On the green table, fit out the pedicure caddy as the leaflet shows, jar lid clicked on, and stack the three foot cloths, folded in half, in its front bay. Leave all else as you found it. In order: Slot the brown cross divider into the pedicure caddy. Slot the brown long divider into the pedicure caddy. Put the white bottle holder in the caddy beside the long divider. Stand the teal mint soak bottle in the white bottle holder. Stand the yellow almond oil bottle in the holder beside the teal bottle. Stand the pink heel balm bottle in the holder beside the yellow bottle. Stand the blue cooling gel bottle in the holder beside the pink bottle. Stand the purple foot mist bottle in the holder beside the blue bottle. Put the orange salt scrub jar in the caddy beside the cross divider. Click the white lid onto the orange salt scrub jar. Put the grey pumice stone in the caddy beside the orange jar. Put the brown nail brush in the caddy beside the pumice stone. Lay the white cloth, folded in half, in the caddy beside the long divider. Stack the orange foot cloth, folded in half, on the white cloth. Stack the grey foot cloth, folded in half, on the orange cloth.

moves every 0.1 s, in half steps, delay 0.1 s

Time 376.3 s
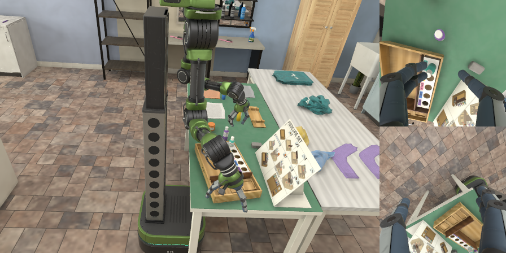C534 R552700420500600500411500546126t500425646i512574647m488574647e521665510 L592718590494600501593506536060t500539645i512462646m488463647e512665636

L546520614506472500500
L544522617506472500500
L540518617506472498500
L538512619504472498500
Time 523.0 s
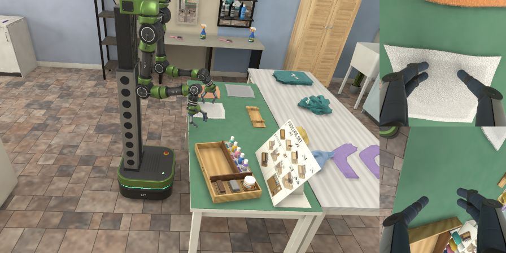C534 R539742622545589507574459552055t500463646i512535647m488535647e444700647 L559755720498600500600502499056t500537646i512465646m488464647e463701753

R513500535491450509500
R515500535491450509500
R515500535490450507500
R515498535490450507500
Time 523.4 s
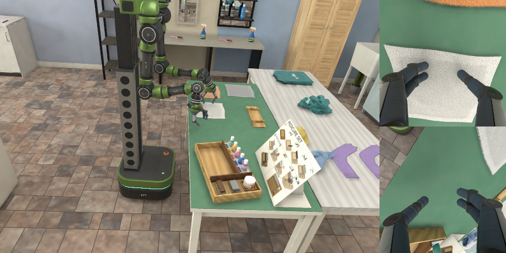C534 R541743628537592514559465573055t500463646i512535647m488535647e446700646 L559755720498600500600502499056t500537646i512465646m488464647e463701753

R515498535490450507500
R515498535490450507500
R515500535490450507500
R515500535490450507500
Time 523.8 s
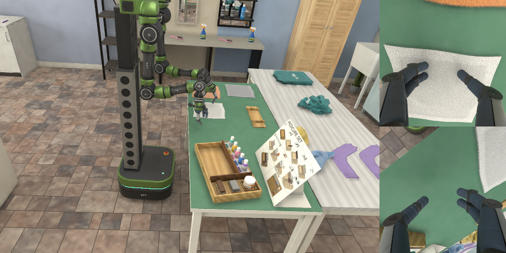C534 R543743633529594518537472588055t500463646i512535647m488535647e449701645 L559755720498600500600502499056t500537646i512465646m488464647e463701753

R515500535492450505500
R515498537492450505500
R515498537492448503500
R515498537492448503500
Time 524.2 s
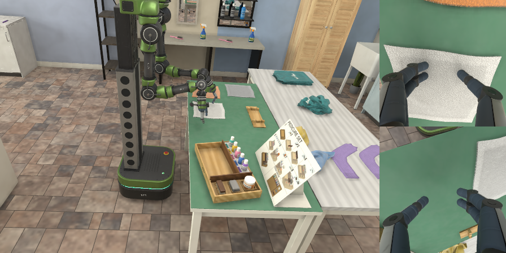C534 R546743639520596520512477597055t500463646i512535647m488535647e452701644 L559755720498600500600502499056t500537646i512465646m488464647e463701753

R515500537492448503500
R515500539492450503500
R515500539492450501500
R515500539492450501500
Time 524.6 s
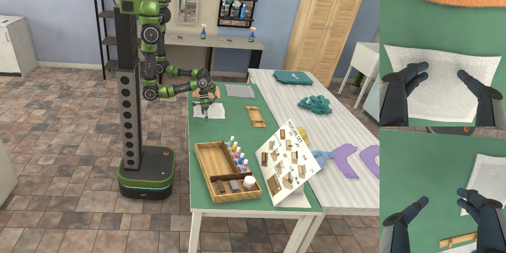C534 R548743645513597520484482597055t500463646i512535647m488535647e454701644 L559755720498600500600502499056t500537646i512465646m488464647e463701753

R515500541492450499500
R515500541492450499500
R515500541492448499500
R515500543492448499500
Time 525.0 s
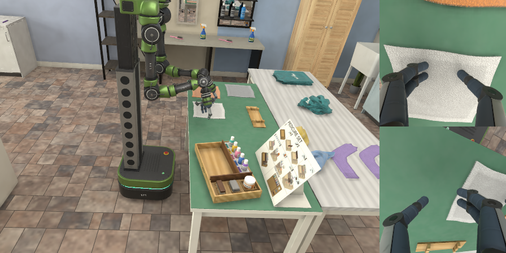C534 R551743651507598518458486590055t500463646i512535647m488535647e455701644 L559755720498600500600502499056t500537646i512465646m488464647e463701753

R515502543492448499500
R515502543492450499500
R513504543492450499500
R513504545492450499500
